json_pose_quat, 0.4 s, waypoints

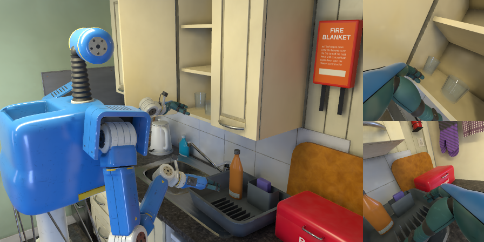R 493 -165 1116, 77 33 -54, 40 -92 0, 96, tips 15 -12 123, 21 106 124, 4 106 125. L 624 130 1364, 80 -48 -36, -52 -85 -4, 90, tips 15 6 124, 21 -100 125, 4 -99 125. Base. Camera -333 -1079 1766, 58 76 -28, 79 -61 -2
{"right": {"position": [0.493, -0.165, 1.116], "rotation": [0.097, -0.860, -0.178, -0.469], "gripper": 0.096, "thumb": [0.015, -0.012, 0.123], "index": [0.021, 0.106, 0.124], "middle": [0.004, 0.106, 0.125]}, "left": {"position": [0.624, 0.130, 1.364], "rotation": [0.140, 0.789, -0.235, 0.550], "gripper": 0.090, "thumb": [0.015, 0.006, 0.124], "index": [0.021, -0.100, 0.125], "middle": [0.004, -0.099, 0.125]}, "base": [0.000, 0.000, 0.000]}

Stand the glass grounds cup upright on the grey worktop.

{"right": {"position": [0.494, -0.165, 1.116]}, "left": {"position": [0.667, 0.127, 1.373], "rotation": [0.165, 0.775, -0.231, 0.565], "index": [0.021, -0.099, 0.125]}}
